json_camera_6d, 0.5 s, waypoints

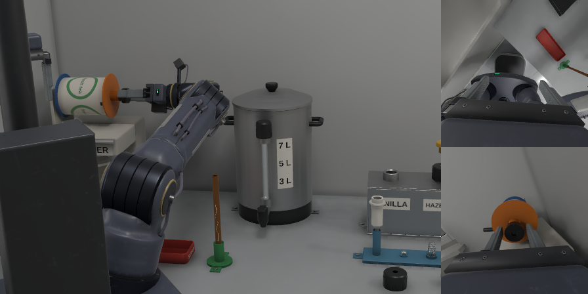R -253 -138 1904, -98 -2 22, 22 8 97, 50. L -395 -94 1382, 5 96 29, 90 -17 40, 110. Base. Camera 732, -5 -95 -29
{"right": {"position": [-0.253, -0.138, 1.904], "rotation": [0.040, -0.997, 0.073, 0.216, 0.080, 0.973], "gripper": 0.050}, "left": {"position": [-0.395, -0.094, 1.382], "rotation": [-0.428, -0.244, 0.870, 0.902, -0.166, 0.398], "gripper": 0.110}, "base": [0.000, 0.000, 0.000]}

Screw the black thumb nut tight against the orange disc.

{"right": {"position": [-0.253, -0.138, 1.905], "rotation": [-0.180, -0.519, -0.836, 0.127, -0.855, 0.504], "gripper": 0.050}, "left": {"position": [-0.395, -0.094, 1.382], "rotation": [-0.428, -0.246, 0.870, 0.902, -0.166, 0.398], "gripper": 0.110}, "base": [0.000, 0.000, 0.000]}
